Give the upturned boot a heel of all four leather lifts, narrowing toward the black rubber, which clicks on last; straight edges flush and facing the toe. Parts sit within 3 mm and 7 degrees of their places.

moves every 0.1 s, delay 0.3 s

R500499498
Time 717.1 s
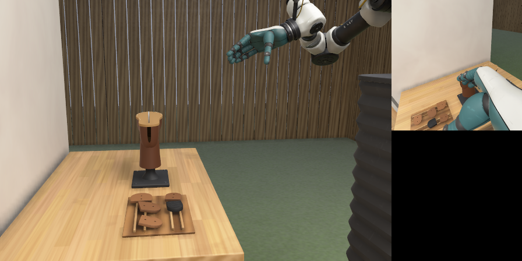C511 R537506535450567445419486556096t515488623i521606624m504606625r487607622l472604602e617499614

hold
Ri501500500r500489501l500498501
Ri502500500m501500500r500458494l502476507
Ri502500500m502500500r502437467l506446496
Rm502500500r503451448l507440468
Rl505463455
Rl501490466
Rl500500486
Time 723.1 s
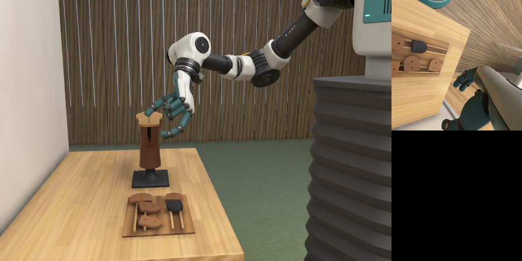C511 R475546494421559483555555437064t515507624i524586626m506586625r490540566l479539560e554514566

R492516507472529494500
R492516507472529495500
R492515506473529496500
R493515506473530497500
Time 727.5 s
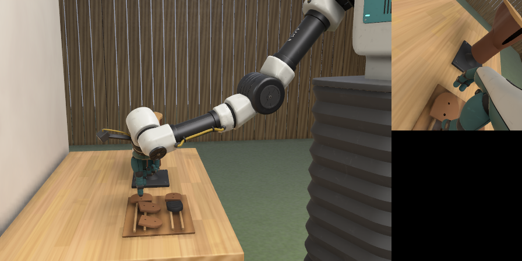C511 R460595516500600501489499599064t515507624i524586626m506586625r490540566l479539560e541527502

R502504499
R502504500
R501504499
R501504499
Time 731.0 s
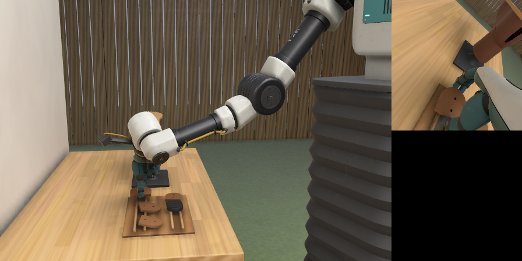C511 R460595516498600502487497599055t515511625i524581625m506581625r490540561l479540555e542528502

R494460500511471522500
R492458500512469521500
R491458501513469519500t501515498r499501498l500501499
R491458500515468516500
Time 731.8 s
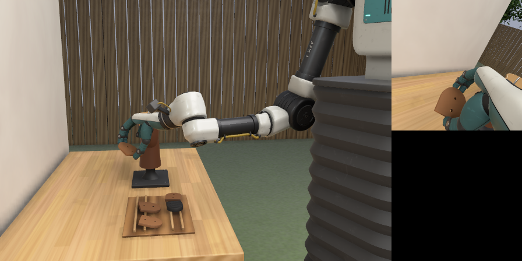C511 R454567517450586509439458567055t515512624i523582626m506581625r490542556l478541551e569542521

R491464501523470504500
R492468502522473502500
R492472503522476501500
R493478503521479500500
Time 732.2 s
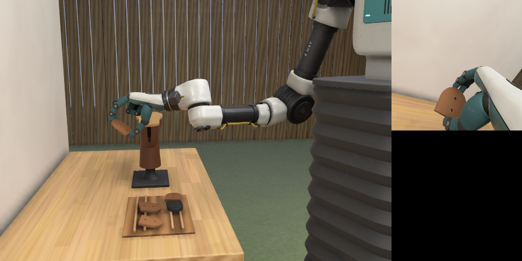C511 R449549518438578507424437517055t515512624i523582626m506581625r490543556l478541551e571539537

R494482504519481499500
R495486505518483497500
R495489506518483496500
R495492506518484494500
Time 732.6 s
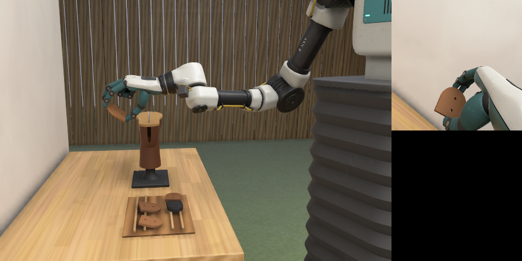C511 R446540519435575509426438475055t515512624i523582626m506581625r490543556l478541551e568532551

R496494507517484493500
R497496507517484491500
R498498509516484489500
R499499510516484486500
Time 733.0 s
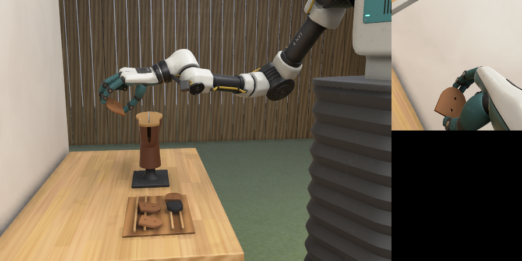C511 R443537522437577512431453445055t515512624i523582626m506581625r490543556l478541551e563524561

R501500512515484484500
R504501514513482481500
R507503517511480479500
R512503519508478478500
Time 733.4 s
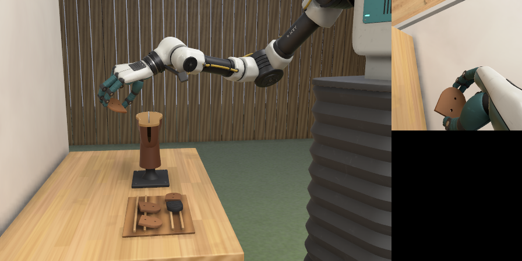C511 R443537526445582517439474426055t515512624i523582626m506581625r490543556l478541551e556514568

R516503522505476476500
R520502525501474476500
R523503527497473476500
R525503527494474479500
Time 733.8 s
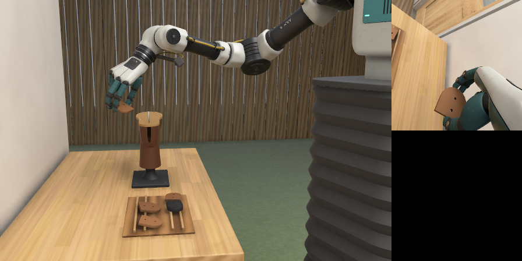C511 R447539534466592518461504408055t515512624i523582626m506581625r490543556l478541551e547505569

R525502525492477482500
R521501518492483487500
R516500511494489492500
R510500504497494496500
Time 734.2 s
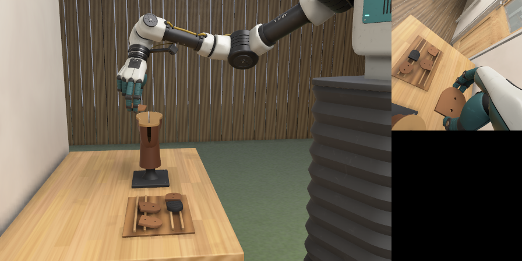C511 R456541544490599506497506400055t515512624i523582626m506581625r490543556l478541551e538500565

hold
R502499499500500499500
hold
hold
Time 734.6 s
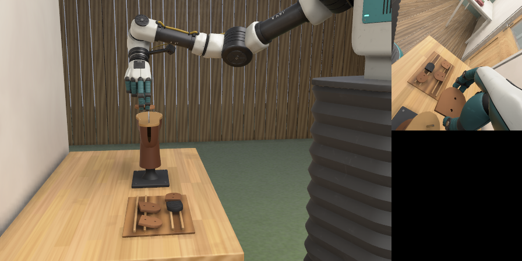C511 R461541548500600498511498401055t515512624i523582626m506581625r490543556l478541551e533497562

R503499508
R503500518500500499500
R504501527500501498500
R503503529499501498500
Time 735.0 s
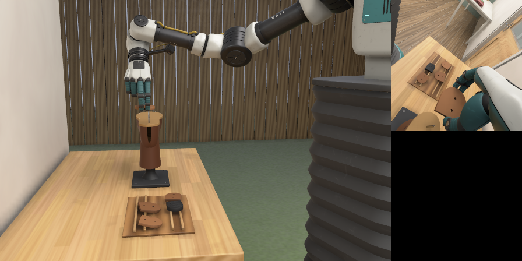C511 R461542548501600498511498401055t515512624i523582626m506581625r490543556l478541551e533497561

R503505524500501498500
R503505514500500499500
R504503505
hold
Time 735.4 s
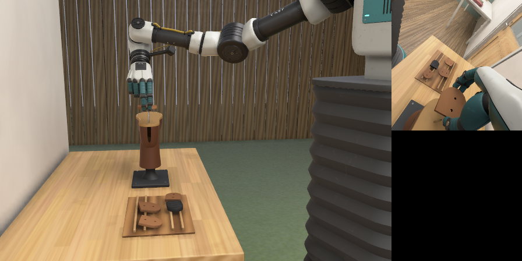C511 R461543559503600497510496401055t515512624i523582626m506581625r490543556l478541551e530494560

hold
hold
hold
hold
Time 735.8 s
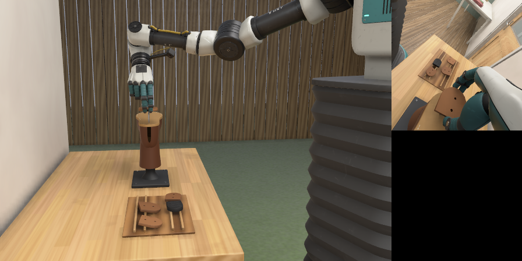C511 R462545561504600497510496401055t515512624i523582626m506581625r490543556l478541551e528493558

R504498498
R505498497
hold
hold
hold
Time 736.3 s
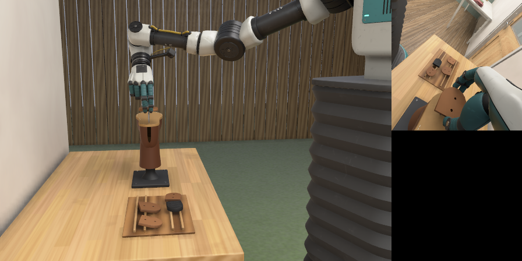C511 R462545561504600497510497401055t515512624i523582626m506581625r490543556l478541551e528493558

hold
R502499499
R502500499
R502502499
R502503500
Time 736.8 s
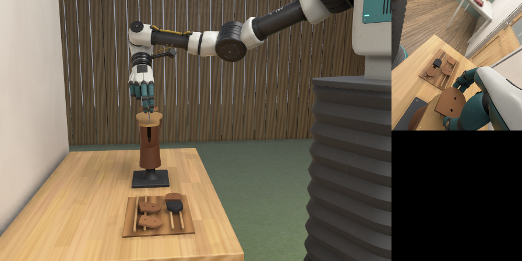C511 R462545561503600497510497401055t515512624i523582626m506581625r490543556l478541551e529493559

R502504499
R503504498
R503504498
R503504499
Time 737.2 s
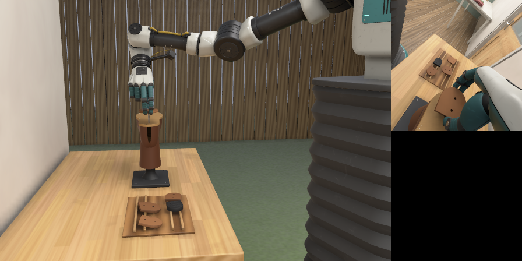C511 R462546561504600497510497401055t515512624i523582626m506581625r490543556l478541551e528493557

R503503498
R503503498
R503503499
R503504499500500500500
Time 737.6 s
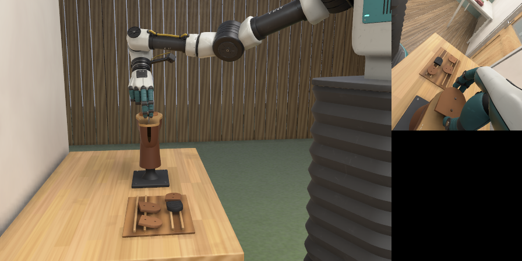C511 R462549561504600497510496401055t515512624i523582626m506581625r490543556l478541551e527493556

R503504498
R503504497
R503503498
R504503499
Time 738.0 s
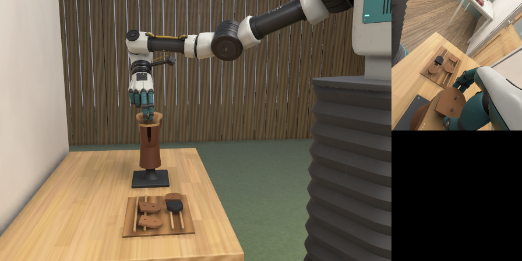C511 R462551562504600497510496401055t515512624i523582626m506581625r490543556l478541551e526493554

hold
hold
R503497498
hold
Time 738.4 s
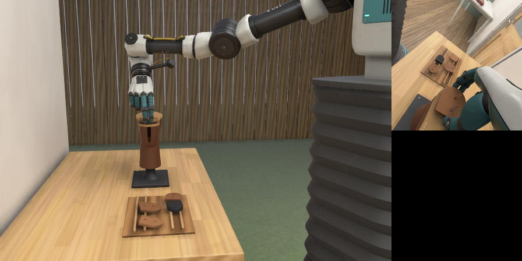C511 R462553561504600497510496401055t515512624i523582626m506581625r490543556l478541551e524492552

hold
hold
hold
hold
Rt500508500i500496500m500496500
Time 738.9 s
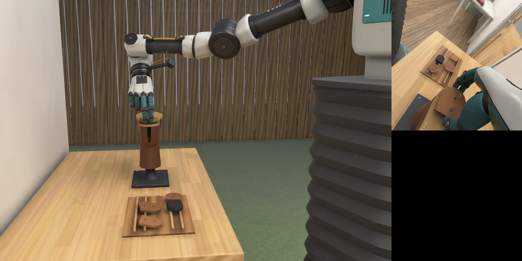C511 R462553561504600497510497401055t516512624i524582626m506581625r490543556l478541551e524491552

Rt499500500i500500501m500499500
Rt500498500i500502500m500502500
R504498498t500496500i500504500m500504500
Rt500495500i500505499m500505500r500499502l500499502
Rr500496503l500499504
Ri500501500r500499505l500499503
Rt499499500r500499503l501499505
R504495498r500501505
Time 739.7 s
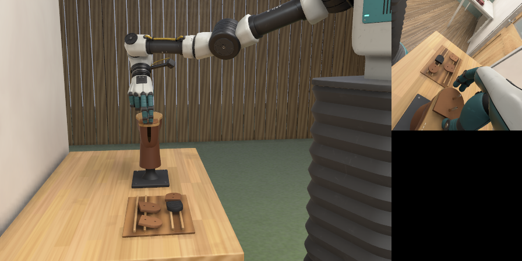C511 R462553561504600497510496401065t516507624i524587626m506586626r490542557l478541552e524492552

R503490499l501499504
R502482499501499501500r500500503l500500502
R501472498501498502500t500501500r500500502l500500501
R500472494504496506500
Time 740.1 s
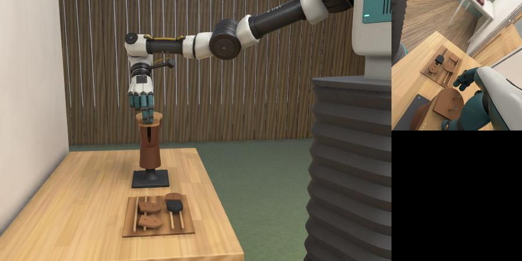C511 R462553561504600497510497401067t515505624i524587626m506587625r490541563l479539558e524492553

R497481489507492513500r500499501
R495493482510487519500r500499501
R491499476512484524500
R490503470513483527500
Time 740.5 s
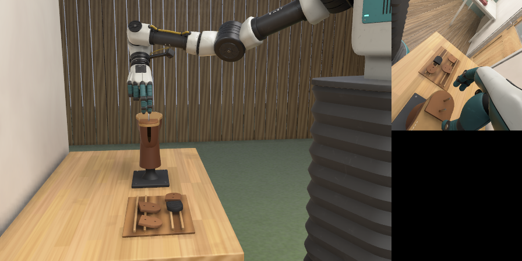C511 R460544561498600501514501401066t515506624i524587626m506587625r490541565l479539559e528493558

R490508465513482529500
R492515461511481531500
R496523455508481531500
R502531449504483528500
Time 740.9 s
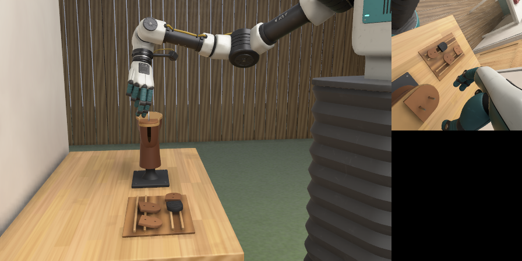C511 R455545552465593514530525408066t515506624i524587626m506587625r490540566l479539559e539499567

R508538445499487521500
R514543444496492511500
R518545444494495499500
R520546447493498487500
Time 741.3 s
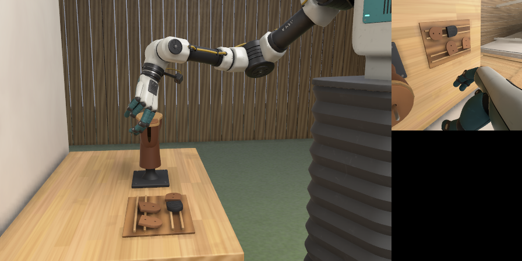C511 R452554534430571510537547420066t515506624i524587626m506587625r490540566l479539559e550507570

R520545451493501476500
R520544456494503469500
R519540463495504466500
R515535473497503469500
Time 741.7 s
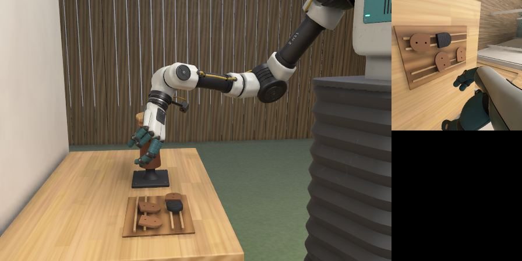C511 R459572513433575500543539418066t515506624i524587626m506587625r490540566l479539559e555525554

R511528482499502476500
R507521490500501484500
R505516496
R503511499
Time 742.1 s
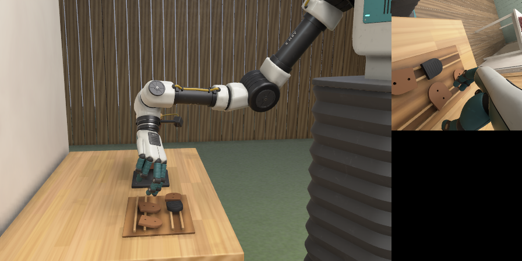C511 R467589500470595497551513415066t515506624i524587626m506587625r490540566l479539559e545529531

hold
R501500500
hold
hold
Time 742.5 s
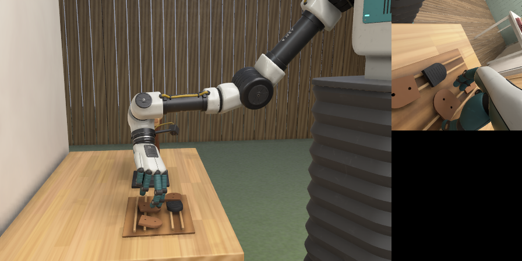C511 R469596498480598497551508414066t515506624i524587626m506587625r490540566l479539559e539526523

R501498500
hold
R499498501
hold
R499498501
hold
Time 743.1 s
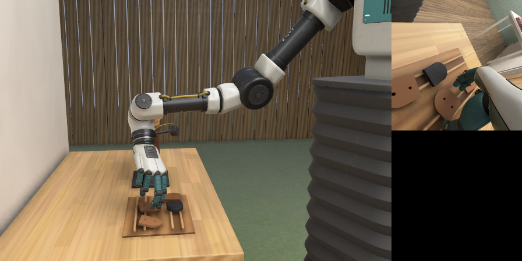C511 R468596498479598497551508414066t515506624i524587626m506587625r490540566l479539559e539526523

hold
hold
R501498499499507500500t500501500i500502500
R500499498497513500500t500505500i500499500m500498500r500500499
R499500498496518500500t500503500i500497500r499500500
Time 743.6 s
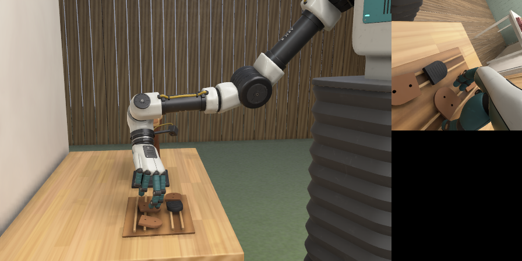C511 R468596498479598497551508414066t515506624i524587626m506587625r490540566l479539559e538525523

R498500497496518500500t500505500i500499500m500497500
R498501497497514500500t500499500i500498500m500499500r500500501
R499502498498509500500t500499500
R500502499499505501500
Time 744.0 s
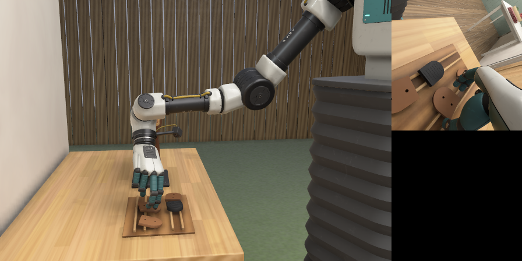C511 R467596498479598497538505408062t515509624i524586626m506586626r490540566l479539559e541527526

hold
hold
hold
hold
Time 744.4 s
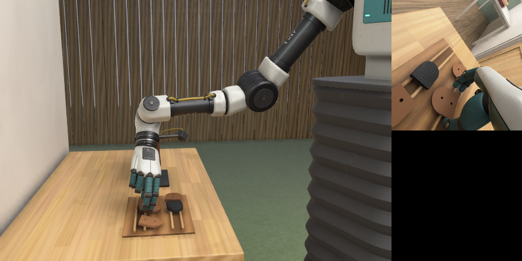C511 R466598497479598497524503403061t515509624i524585626m506585626r490540566l479539559e543529528

R500500499500499500500
R499502499500498500500
R499504499500498500500
R500505499
R500503499
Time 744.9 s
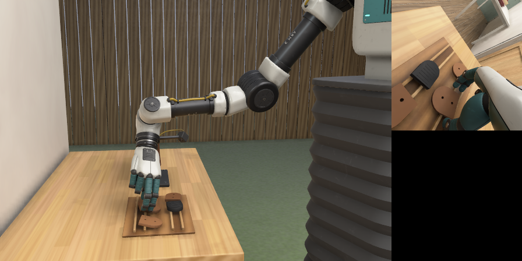C511 R466598497478598497524502403061t515509624i524585626m506585626r490540566l479539559e543529528

hold
hold
hold
hold
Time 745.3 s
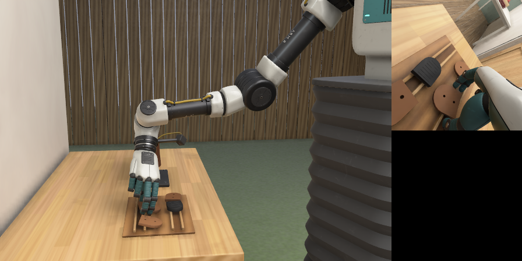C511 R465600497479598497526502403061t515509624i524585626m506585626r490540566l479539559e541527525

hold
R502498499
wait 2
Rt500501500m501499500
Rt500505500i500496500m500495500
R502499500
Rt500505500i500496500m500495500
Rt500504500i500495500m500495500
Rt500499500i500495500m501499500
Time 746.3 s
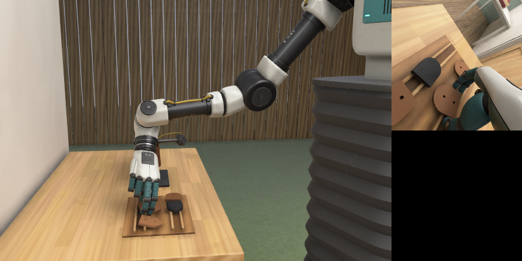C511 R465600497479598497526502403056t515512624i524582626m506582626r490540566l479539559e541528525

Rt500502500i500499500m501499500
Rt501509499i500498499m500497499r500500498l500500499
Rt501516498i499496499m500494498r500500497l501500497
R501494499t501515498i499494499m500493498r500500497
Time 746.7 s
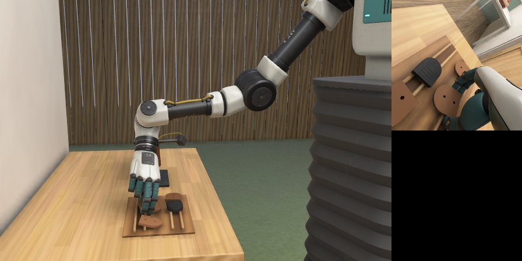C511 R466601497479598497526502403051t515513624i524579626m506579626r490540566l479539559e542528525

R501487499t501515498i499492499m500491498r500500497l501501497
R500478500499500503500r500500497
R499470502498502508500r500500497l500500498
R496463506497504516500t500515498r500500497l500500498
